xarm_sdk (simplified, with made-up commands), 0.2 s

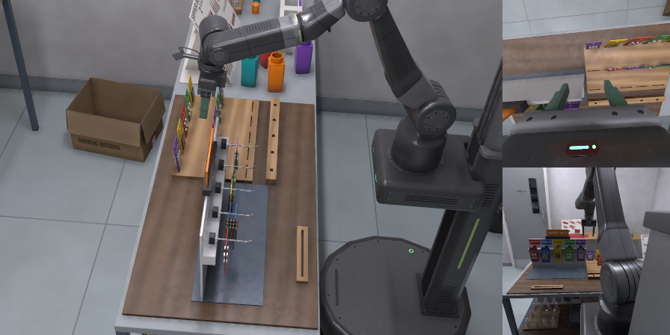R 674 71 283, 11 1 -99, 2 -100 -1, 68. Base. Camera 491 1485 1375, 3 -73 -68, -100 -7 4
arm.set_servo_cartesian([674.1, 70.8, 282.9, -179.5, -6.5, 0.9])
arm.set_gripper_position(522)
base.move(0.0, 0.0, 0.0)

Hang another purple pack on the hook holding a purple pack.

arm.set_servo_cartesian([704.3, 59.7, 243.7, -180.0, -8.6, 1.0])
